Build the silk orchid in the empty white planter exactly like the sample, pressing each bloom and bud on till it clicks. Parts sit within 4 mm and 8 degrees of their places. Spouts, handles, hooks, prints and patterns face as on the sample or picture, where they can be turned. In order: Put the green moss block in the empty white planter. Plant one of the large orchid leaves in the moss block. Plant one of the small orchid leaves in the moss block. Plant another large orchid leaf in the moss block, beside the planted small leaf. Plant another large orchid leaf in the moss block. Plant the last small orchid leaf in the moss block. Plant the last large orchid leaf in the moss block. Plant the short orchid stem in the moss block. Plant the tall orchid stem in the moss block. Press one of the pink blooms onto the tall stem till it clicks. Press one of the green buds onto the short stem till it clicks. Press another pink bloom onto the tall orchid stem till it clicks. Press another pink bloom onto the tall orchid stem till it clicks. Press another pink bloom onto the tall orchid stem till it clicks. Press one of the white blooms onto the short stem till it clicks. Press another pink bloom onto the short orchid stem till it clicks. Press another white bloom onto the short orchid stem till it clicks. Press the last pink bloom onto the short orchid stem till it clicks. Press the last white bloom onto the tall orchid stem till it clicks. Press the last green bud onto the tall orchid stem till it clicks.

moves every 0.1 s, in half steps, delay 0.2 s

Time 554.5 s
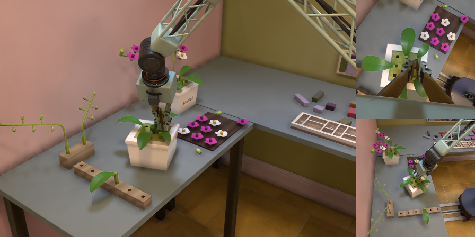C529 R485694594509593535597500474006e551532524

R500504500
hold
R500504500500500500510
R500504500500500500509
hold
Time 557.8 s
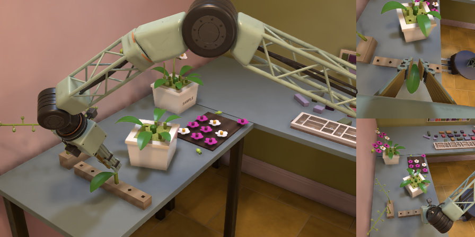C529 R444699538534583544580499440022e515567486

R508520512500500502500
R510530516
R510530516
R508524514
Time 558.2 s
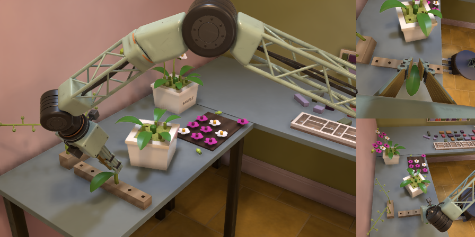C529 R445702540533583544580500440022e515568487

R506514510
R502504504
hold
R500500500
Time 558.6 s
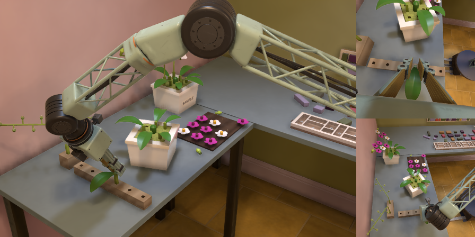C529 R447706542533584544580500440022e515569488

R500500500500500500478
hold
hold
hold
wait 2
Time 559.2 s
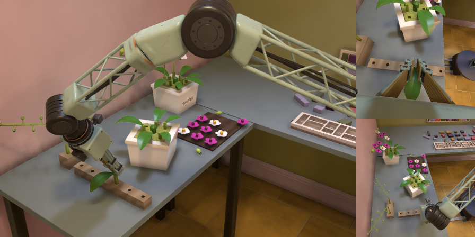C529 R447706542533584544580500440009e515569489

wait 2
R500484500
R500468500
R502444500498496500500
R502434502494492500500
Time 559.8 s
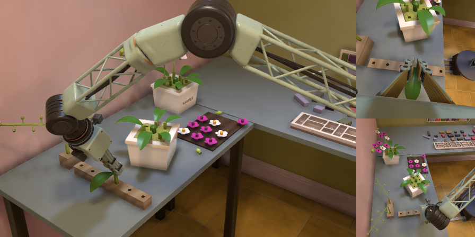C529 R447704542533583544580500440009e516567488

R510430512486482502500
R519436525480474505500
R529442537474470509500
R531442543472470511500
